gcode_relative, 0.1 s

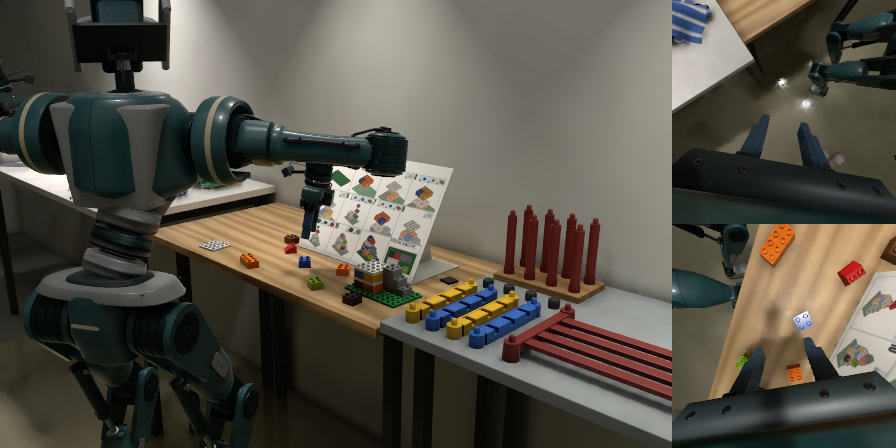R 319 -296 110, -1 18 -98, 100 8 0, 54. L 285 501 322, 9 -33 -94, -97 -24 -1, 40. Base. Camera -1185 -809 584, 92 27 -28, 28 -96 -1

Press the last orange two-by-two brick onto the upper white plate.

T1 G91 G1 X2.6 Y-17.7 Z-7.1 A-2.8 B-0.2 C-0.2 S54.2
